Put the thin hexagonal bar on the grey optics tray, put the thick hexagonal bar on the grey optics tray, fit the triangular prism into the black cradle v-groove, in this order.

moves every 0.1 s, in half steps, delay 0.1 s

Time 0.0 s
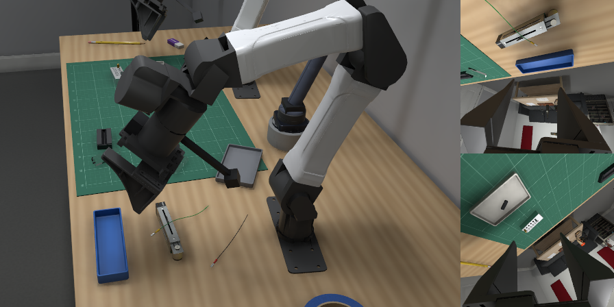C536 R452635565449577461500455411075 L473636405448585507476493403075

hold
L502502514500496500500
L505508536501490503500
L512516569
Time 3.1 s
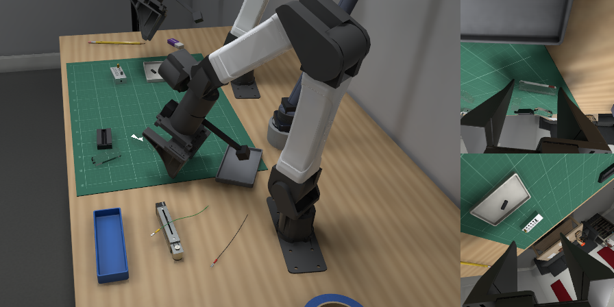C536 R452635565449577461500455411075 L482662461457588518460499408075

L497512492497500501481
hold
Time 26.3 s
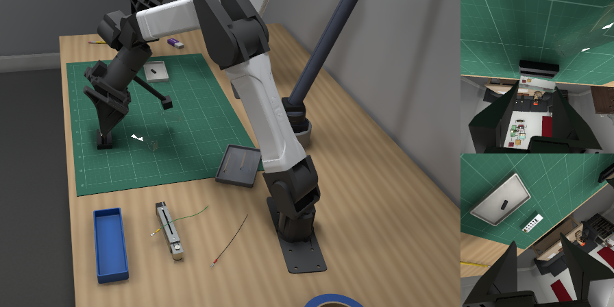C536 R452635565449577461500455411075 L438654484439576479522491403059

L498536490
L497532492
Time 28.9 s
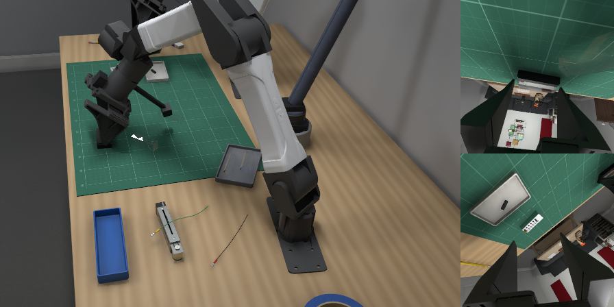C536 R452635565449577461500455411075 L438658485438577486523500403075

L500470496502498501500
L504458495501498498500
L510444493500498496500
L520422490502498492500
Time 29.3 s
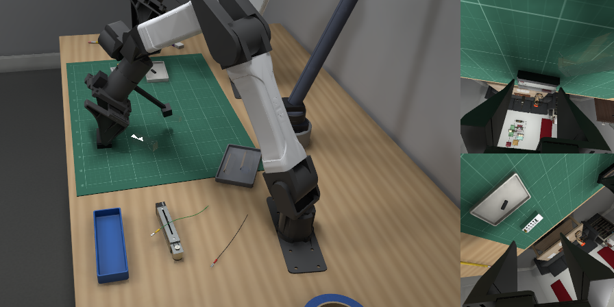C536 R452635565449577461500455411075 L438658484438577485523500403075

L531394486507498490500
L550384473509498485500
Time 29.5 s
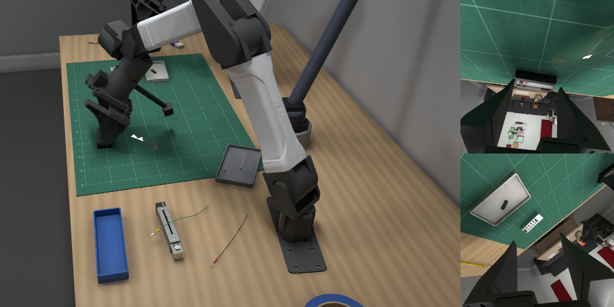C536 R452635565449577461500455411075 L439656484440578484523497403075

L577386454510498478500
L585396445509496476500
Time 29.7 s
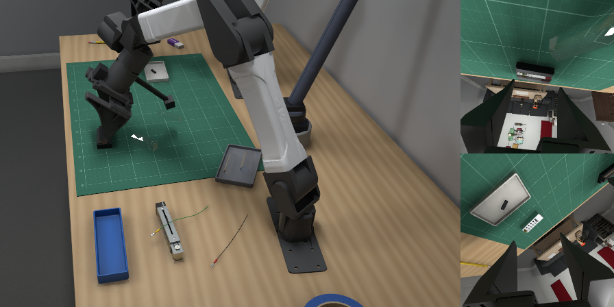C536 R452635565449577461500455411075 L441650483442580485523498403075

L581414441508496477500
L568434448506496478500
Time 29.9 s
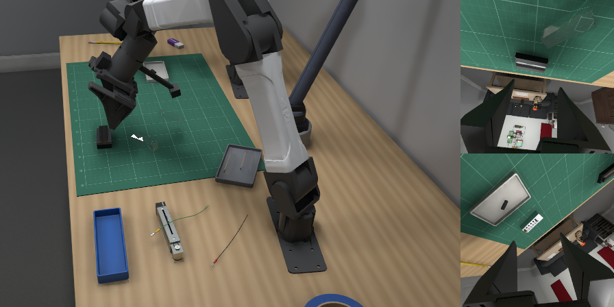C536 R452635565449577461500455411075 L444644481443581486522499403075

L554458461
L539478472
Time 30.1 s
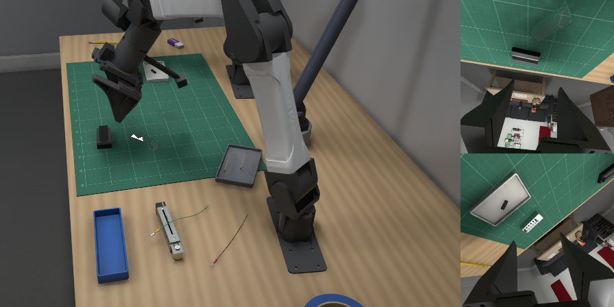C536 R452635565449577461500455411075 L449637477447584488523500403075

L528488482502498490500
hold
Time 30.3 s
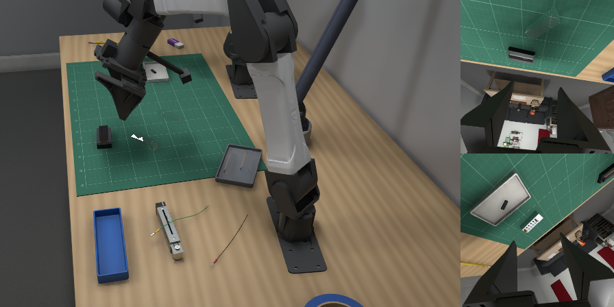C536 R452635565449577461500455411075 L451636475449585487523499403075

hold
hold
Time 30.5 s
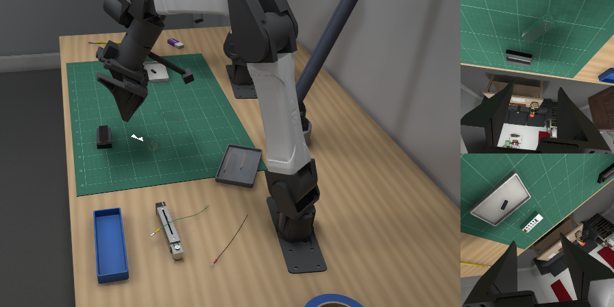C536 R452635565449577461500455411075 L452637475451586487523498403075

hold
hold
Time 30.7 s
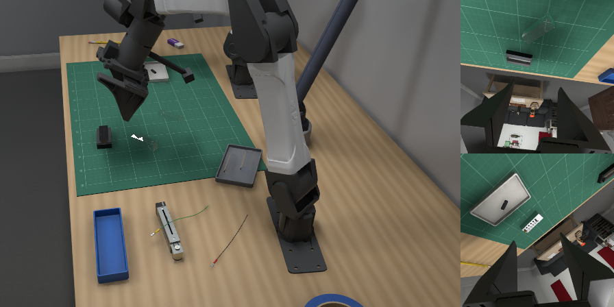C536 R452635565449577461500455411075 L452636475451586487523499403075

hold
hold
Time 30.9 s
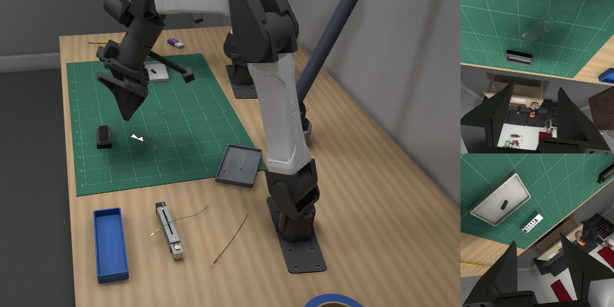C536 R452635565449577461500455411075 L452636475451586487523499403075

hold
hold
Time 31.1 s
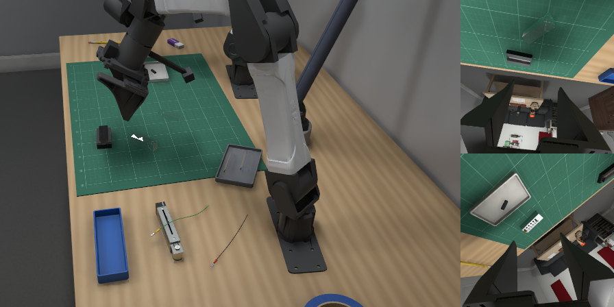C536 R452635565449577461500455411075 L452636475451586487523499403075

hold
hold
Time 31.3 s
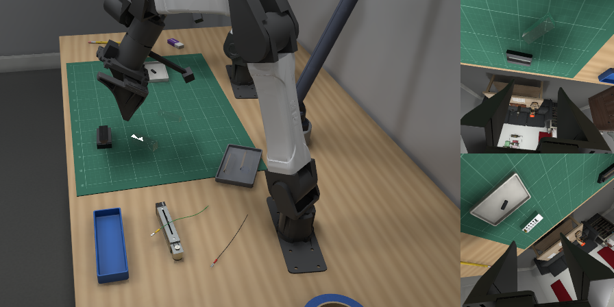C536 R452635565449577461500455411075 L452636475451586487523499403075

hold
hold
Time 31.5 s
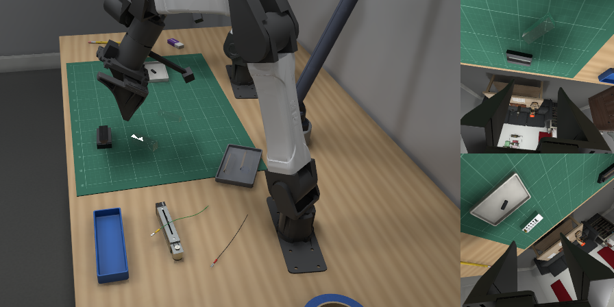C536 R452635565449577461500455411075 L452636475451586487523499403075

done
